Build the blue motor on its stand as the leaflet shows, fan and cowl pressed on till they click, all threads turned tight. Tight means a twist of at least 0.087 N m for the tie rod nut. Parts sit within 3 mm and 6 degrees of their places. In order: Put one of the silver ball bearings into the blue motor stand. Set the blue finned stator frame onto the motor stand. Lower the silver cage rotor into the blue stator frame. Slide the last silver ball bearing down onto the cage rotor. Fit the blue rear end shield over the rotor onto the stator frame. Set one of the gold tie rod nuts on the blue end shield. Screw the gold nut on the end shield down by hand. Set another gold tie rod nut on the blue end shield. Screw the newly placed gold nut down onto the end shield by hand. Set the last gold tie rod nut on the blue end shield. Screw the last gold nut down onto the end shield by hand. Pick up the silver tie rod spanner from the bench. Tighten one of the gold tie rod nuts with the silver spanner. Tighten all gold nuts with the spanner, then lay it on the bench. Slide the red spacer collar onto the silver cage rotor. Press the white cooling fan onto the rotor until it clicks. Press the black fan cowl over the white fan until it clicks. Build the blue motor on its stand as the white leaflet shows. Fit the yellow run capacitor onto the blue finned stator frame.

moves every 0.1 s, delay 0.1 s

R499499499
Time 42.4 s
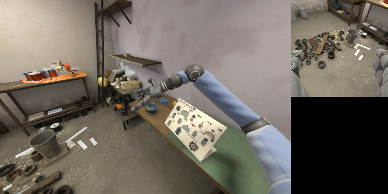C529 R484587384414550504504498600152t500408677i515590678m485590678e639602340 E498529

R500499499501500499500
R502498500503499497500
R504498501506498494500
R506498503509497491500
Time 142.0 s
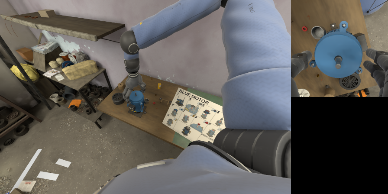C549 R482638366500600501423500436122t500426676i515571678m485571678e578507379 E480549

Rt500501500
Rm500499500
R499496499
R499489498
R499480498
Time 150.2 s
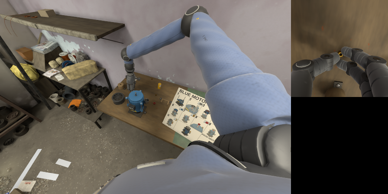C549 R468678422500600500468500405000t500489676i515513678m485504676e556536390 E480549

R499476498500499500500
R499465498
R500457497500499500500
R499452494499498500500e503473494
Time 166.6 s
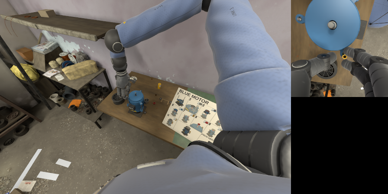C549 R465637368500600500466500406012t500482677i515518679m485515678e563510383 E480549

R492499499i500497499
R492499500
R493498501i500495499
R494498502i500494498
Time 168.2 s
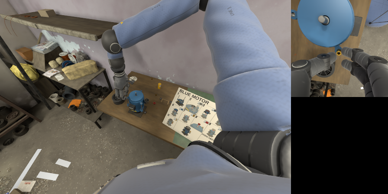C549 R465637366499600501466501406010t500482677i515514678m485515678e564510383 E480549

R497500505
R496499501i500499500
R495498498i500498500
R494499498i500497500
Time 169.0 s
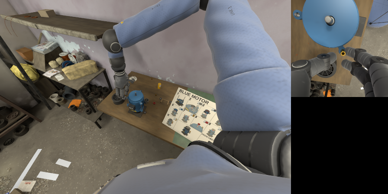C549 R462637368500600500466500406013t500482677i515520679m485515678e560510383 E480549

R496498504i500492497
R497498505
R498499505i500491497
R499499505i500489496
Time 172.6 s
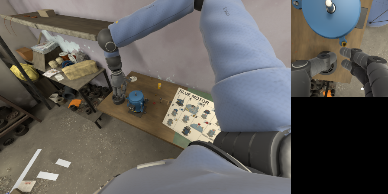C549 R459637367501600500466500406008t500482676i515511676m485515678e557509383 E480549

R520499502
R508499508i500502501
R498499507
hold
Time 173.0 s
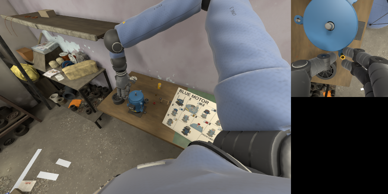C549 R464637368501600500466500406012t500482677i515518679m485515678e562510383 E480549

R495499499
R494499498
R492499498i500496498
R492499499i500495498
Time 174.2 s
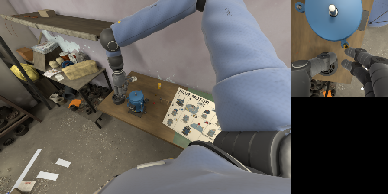C549 R460637371501600500465500406013t500482677i515520679m485515678e558511384 E480549

R493499493
R497498479i500499500e494497499
R509498479i500505502
R522498490i500506502
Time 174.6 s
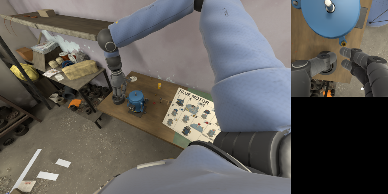C549 R459637367501600500466500406008t500482677i515510676m485515678e557509383 E480549

R520499502i500505502
R508500508i500503501
R498500507
hold
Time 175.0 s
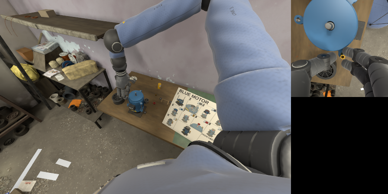C549 R464637368501600500466500406012t500482677i515518679m485515678e562510383 E480549

R495498499i500497499
R494498498i500496499
R493499498i500495498
R492499499i500494498
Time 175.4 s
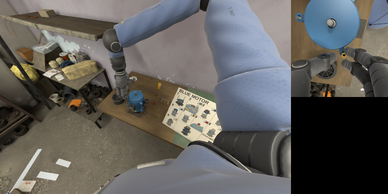C549 R463637368501600500466500406013t500482677i515520679m485515678e561510384 E480549

R493499501
R493498503i500493498
R494498504
R496498505i500491497
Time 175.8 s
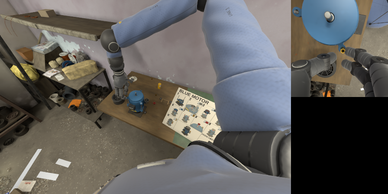C549 R461637369501600500466500406013t500482677i515520679m485515678e559511384 E480549

R498498505
R500499505i500490497
R498499505i500489497
R493499504e494499500
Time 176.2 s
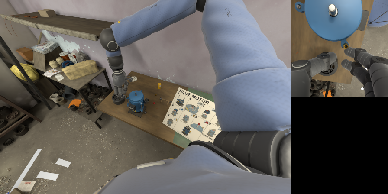C549 R460637371501600500465500406013t500482677i515519679m485515678e559511384 E480549

R493499493i500490497e492498500
R497498479i500499500e495499500
R509498479i500505501e508500500
R522498490i500507502e523501499
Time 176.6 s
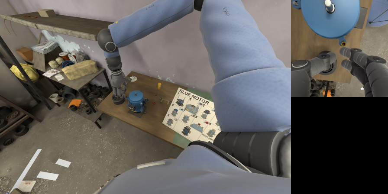C549 R459637367501600500466500406008t500482677i515510676m485515678e557510383 E480549

R521499498
hold
hold
hold
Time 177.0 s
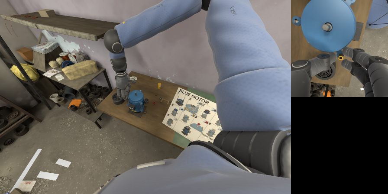C549 R465637366500600500466500406011t500482676i515516678m485515678e562510383 E480549

hold
hold
R501498499
R501498499
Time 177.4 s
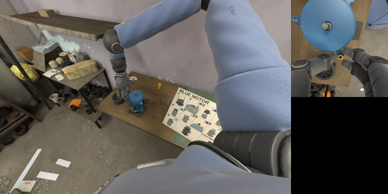C549 R465637366501600500466500406011t500482676i515516678m485515678e563510383 E480549

hold
hold
R498499503
R497499508500500501500
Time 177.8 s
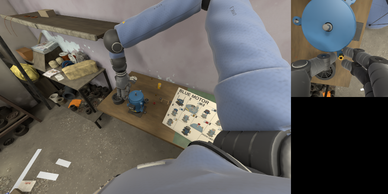C549 R465637366501600500466500406011t500482676i515516678m485515678e562510383 E480549

R497500506
R498499501
R495499498i500497499
R493499498i500496499
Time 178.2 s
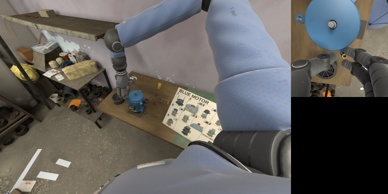C549 R464637368500600499466499406012t500482676i515519679m485515678e562510383 E480549

R492499499
R492499500i500495498
R493499501i500494498
R494498503i500493498
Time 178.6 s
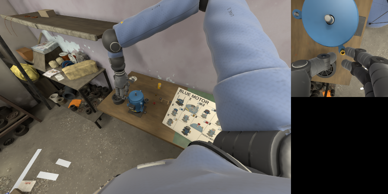C549 R462637368500600499466500406013t500482677i515519679m485515678e560511384 E480549

R495498504i500493498
R497498505i500492497
R499498505i500491497
R499499506i500490497
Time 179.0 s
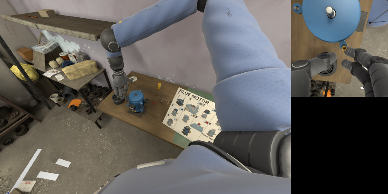C549 R460637370500600499466499406013t500482677i515520679m485515678e560511384 E480549

R496499505
R493499502i500488496
R494499490e493498500
R500498478i500501500e496497499
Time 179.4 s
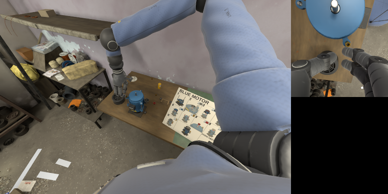C549 R458637371500600499465499406008t500482677i515511676m485515678e557511384 E480549

R513498482i500505502e511499499
R523498493i500506502
R517499503
R504499509
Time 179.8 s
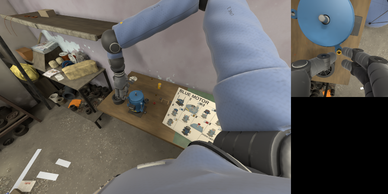C549 R465637366500600500466500406010t500482677i515515678m485515678e564510383 E480549

R497500506
R496499501
R495499498
R493499498
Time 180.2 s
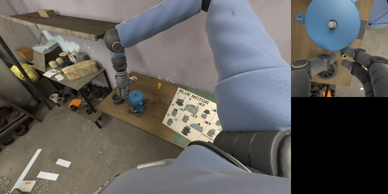C549 R464637368500600499466500406012t500482677i515519678m485515678e563511383 E480549

R492499499i500496499
R492499500
R493499501i500494499
R494498502i500493498
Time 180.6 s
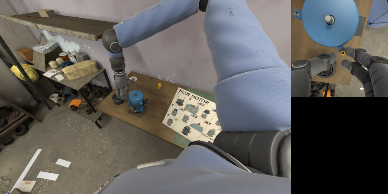C549 R462637368500600499466500406013t500482677i515520679m485515678e560511384 E480549

R495498504
R496498505i500492497
R498498506i500491497
R499499505i500490497
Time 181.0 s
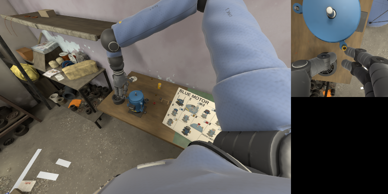C549 R460637370500600499466499406013t500482677i515520679m485515678e560511384 E480549

R496499505i500489497
R493499502i500488496
R494499489e492498500
R500499477i500501500e496497499
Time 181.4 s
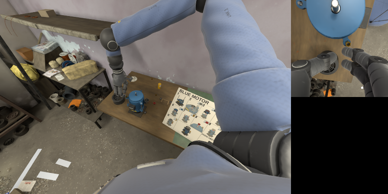C549 R458637371500600499465499406008t500482677i515510676m485515678e557511384 E480549

R513498482i500506502
R523498494
R517499504
R504500509i500502501
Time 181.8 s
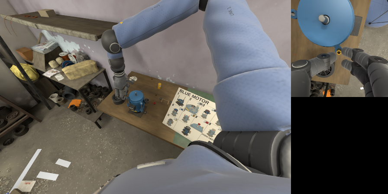C549 R465637366500600500466500406010t500482677i515515678m485515678e564510383 E480549

R497499506
R496499501
R495499498i500497499
R493499497
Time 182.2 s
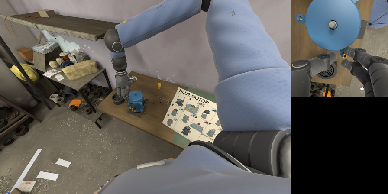C549 R464637368500600499466499406013t500482677i515519679m485515678e563511383 E480549

R492499498i500496498
R492499500i500495498
R493498502i500494498
R494498503i500493498
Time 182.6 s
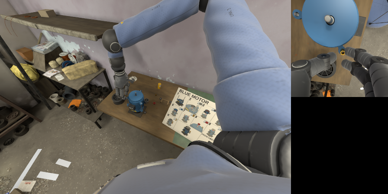C549 R462637368500600500466500406013t500482677i515520679m485515678e560511384 E480549

R495498504i500492497
R496499505i500491497
R498499505
R500499505i500490497
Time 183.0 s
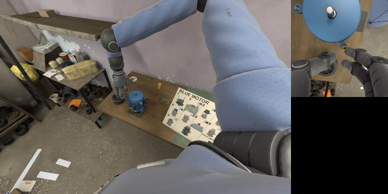C549 R460637370500600499466499406013t500482677i515520679m485515678e560511384 E480549

R496498505i500489496
R492498502i500487496e492498500
R494499489e492496499
R500499477i500501501e498500500
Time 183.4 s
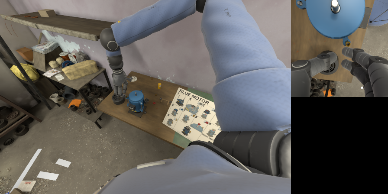C549 R458637371500600499465499406008t500482677i515510676m485515678e557510383 E480549

R514499482i500506502e512502500
R524498494i500507502
R518498499
hold
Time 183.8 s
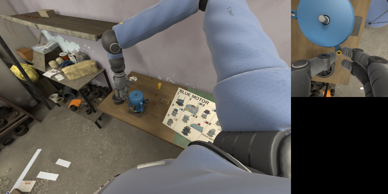C549 R465637366500600500466500406010t500482677i515515677m485515678e564510383 E480549

hold
hold
R499499498
hold
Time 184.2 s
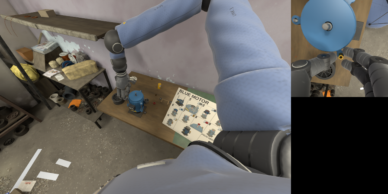C549 R465637366500600500466500406011t500482676i515516678m485515678e563510383 E480549

R500499501
R499499506
R499499507
hold
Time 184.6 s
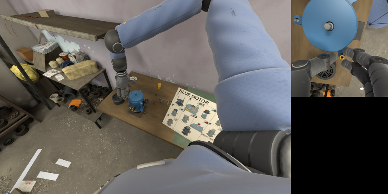C549 R465637368500600500466500406012t500482676i515517678m485515678e564511383 E480549

R497498499i500498500
R495499498
R493499498i500497499
R492499499i500497499
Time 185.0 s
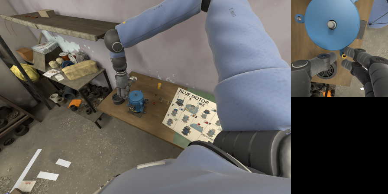C549 R464638368500600500466500406012t500482677i515518679m485515678e562511384 E480549

R491499500i500496499
R492498502i500494499
R494498504i500493498
R496498505
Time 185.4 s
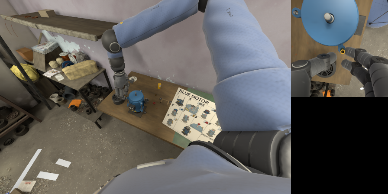C549 R461637369500600499466500406013t500482677i515521680m485515678e560511384 E480549

R498499506501500500500i500490497
R500499506
R498499505i500488496
R494499505i500486495
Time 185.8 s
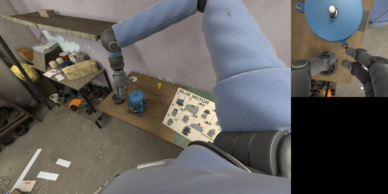C549 R460637371500600500465500406014t500482677i515522680m485515678e560511384 E480549

R493499497i500485495
R497499482i500490496e494497499
R507498478i500503501
R520498487i500508503
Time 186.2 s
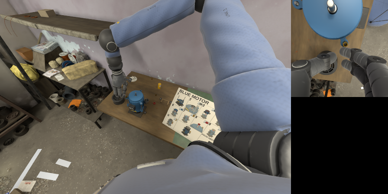C549 R459637367500600500466500406007t500482677i515508675m485515678e558510383 E480549

R523499496i500508503
R513499500
Ri500502500
hold
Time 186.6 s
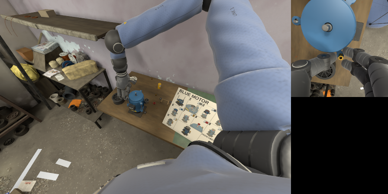C549 R465637366499600500466500406010t500483676i515517678m485515678e563510383 E480549

Ri500499500
R500494497t500492500i500506500m500507500
R500485498t500491500
R501473499500499500500t500491500
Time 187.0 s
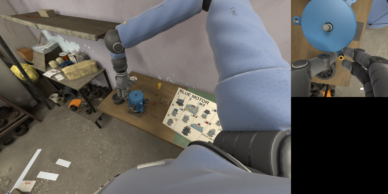C549 R466636366500600500466500406017t500479676i515519678m485518678e565509382 E480549

R501461499500498500500t500497500e508477489
R508459505500497499500t500501500e517476488
R521465514500495499500e530483488
R532482522500495500500t500502500e540494490
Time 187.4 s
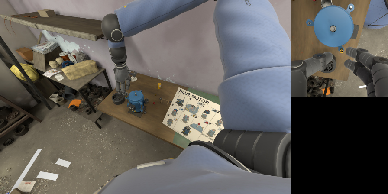C549 R469620368500600500470500405026t500474676i515523678m485522678e573499377 E480549

R539502527500496500500
R542515529500497499500
R541519529500497499500
R540519528500497499500e537518496
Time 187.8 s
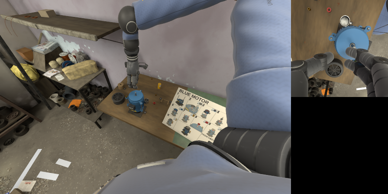C549 R486622380500600500475500403024t500476676i515523678m485522678e591505375 E480549

R541519527501497499500e536515494
R541519527501497500500e536515492
R541519527501497500500
R540521528501497499500
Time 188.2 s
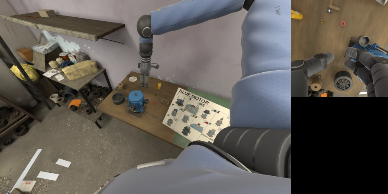C549 R504632393500600499480499402024t500476676i515523678m485522678e606511372 E480549

R538525526501497499500
R532533523501497499500e519522498
R523542516501497500500e510524502
R512545509501497500500e503526506
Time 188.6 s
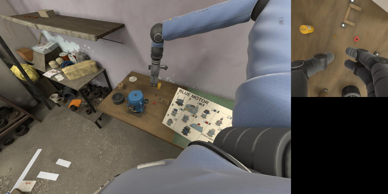C549 R520645404500600499485499401024t500476676i515523678m485522678e614520371 E480549

R505543503501497500500e497524508
R500535499501497500500
R498524498e500520505
R499512498e502518503
